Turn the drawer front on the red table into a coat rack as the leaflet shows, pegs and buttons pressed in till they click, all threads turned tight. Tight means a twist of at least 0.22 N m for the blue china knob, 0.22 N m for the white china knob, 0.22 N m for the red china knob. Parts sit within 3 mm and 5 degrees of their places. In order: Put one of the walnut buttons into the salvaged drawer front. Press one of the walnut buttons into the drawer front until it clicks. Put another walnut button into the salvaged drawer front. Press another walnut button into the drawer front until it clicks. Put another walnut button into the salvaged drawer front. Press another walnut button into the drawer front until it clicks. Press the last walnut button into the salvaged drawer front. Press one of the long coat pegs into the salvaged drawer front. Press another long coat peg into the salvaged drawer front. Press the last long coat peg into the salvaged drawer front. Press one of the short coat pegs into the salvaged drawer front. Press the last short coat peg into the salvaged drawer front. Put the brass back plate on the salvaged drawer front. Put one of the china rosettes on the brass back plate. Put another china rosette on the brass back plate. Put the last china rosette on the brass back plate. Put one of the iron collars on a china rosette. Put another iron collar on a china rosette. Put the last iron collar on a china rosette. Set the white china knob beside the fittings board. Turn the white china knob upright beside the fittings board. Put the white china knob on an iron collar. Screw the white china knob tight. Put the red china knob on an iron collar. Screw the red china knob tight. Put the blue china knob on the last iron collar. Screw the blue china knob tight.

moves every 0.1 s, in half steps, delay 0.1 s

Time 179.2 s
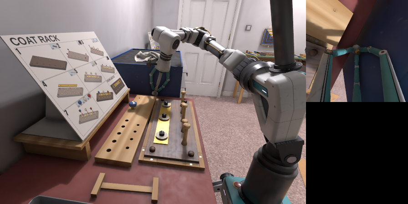C525 R502581469481594529513474596019t500482700i514508700m487506699e568510521

hold
Rt500507499i500500499m501501500
R502498499t500505498i494496498m505497498
Rt500509496i489493495m510494495
Rm510494496
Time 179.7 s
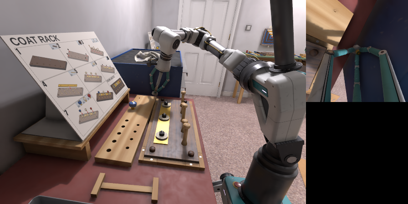C525 R502581469480594528514475596016t500485700i513507700m488506700e568510521

Ri490495497m509496497
Ri490497497
Rt500502500i490497497m509497497
Rt500501500i491497497m508497497
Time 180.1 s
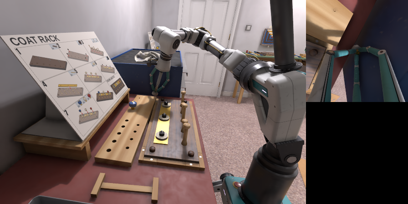C525 R502580469480594528514474596010t500491698i512505699m488505699e568510521

hold
hold
Ri491498497
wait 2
R502500496m508498498
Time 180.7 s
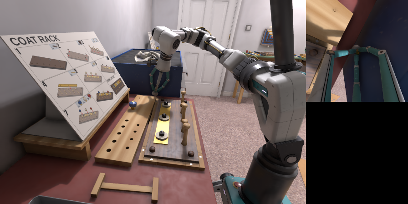C525 R502580469480594528514474596010t500491698i512505699m488504699e568510521

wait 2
Rt500502499i490497497m509497497
Rm510497497
hold
R501496497
R501492495
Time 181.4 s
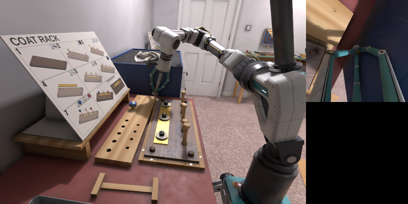C525 R502581469480594528514474596010t500491697i512505699m489505699e568510521

R500484493
R500478488i489497497e499488494
R499474487t500499501i492498498m507499498
R501472486
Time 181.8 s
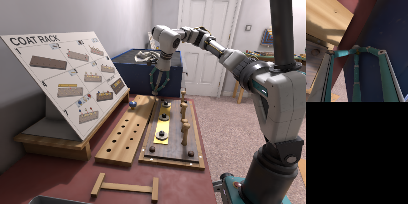C525 R502578468480594528514474596010t500491698i512505699m489505699e567508520

R502476487m507500498
R501480490t500501499i493498497m506499498
hold
Ri494499498
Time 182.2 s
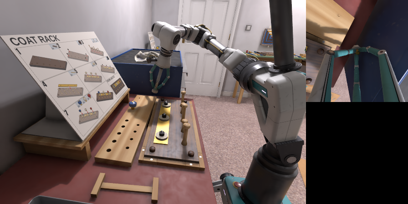C525 R502575466480594528514474596011t500490698i512505700m488505699e567506519

Rt500501500i493498498m507499498
hold
hold
R503488486502514503500
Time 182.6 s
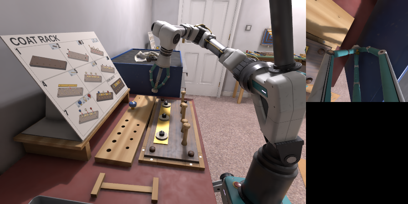C525 R502575466480594528514474596011t500490698i512505699m488504699e567506519

R503482475505528509500
R501482462508548516500
R498488457509562523500e450460444
R497494455508572528500
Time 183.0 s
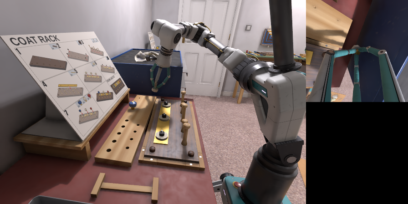C525 R502573463481592533529473592011t500490698i512505699m488504699e563503515

R495498454510574532500
R497502455509572534500
R494502455511570538500i492498498m508498498
R495500456510568540500t500502499i491497497m509498497e449476423
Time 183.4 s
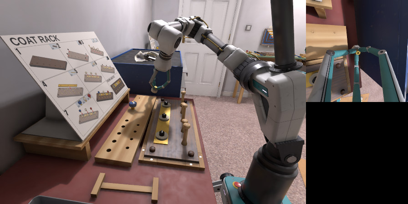C525 R501572455482586548574480564011t500490698i512505699m488504699e550495498

R494500455510568543500t500501500i492498498e451478418
R495502456509566546500t500502499i491497497e454482416
R495502456510564548500t500501500i493498498m507500498e458480411
R495502456511562549500e468468400
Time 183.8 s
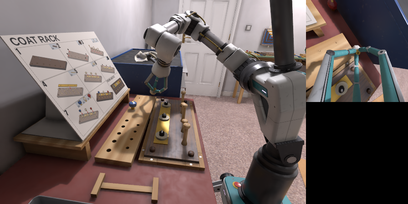C525 R500572449483578560596500528010t500491698i512505699m489504699e542490483

R495502456510562552500e470472396
R495504456512560556500e471480398
R495504456512556558500
R495504456513554560500
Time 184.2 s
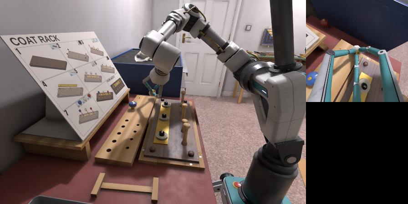C525 R499573442484568572595531492011t500491698i512505700m488505699e537485464

R495504456511552561500
R495504456512550563500
R495504456513546564500e480512409
R495504456514544566500t500499500e496498388
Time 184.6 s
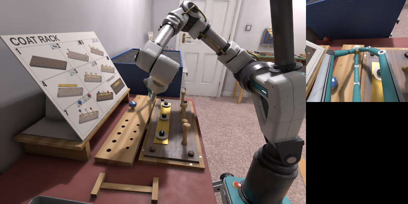C525 R498573435485556581570564468011t500491698i513505700m489505699e533487447

R494504459511540565500t500499500e501500390
R494506466511534557500t500501500m506498498e499508409
R494508475508524544500t500501500i494499498m505499499
R495508491505514527500
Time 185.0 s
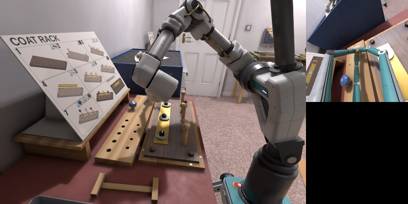C525 R496573429486545589532586461011t500491698i512505699m488504699e533487430

R499506503
R500502507i494498498m506499498
hold
R502498499
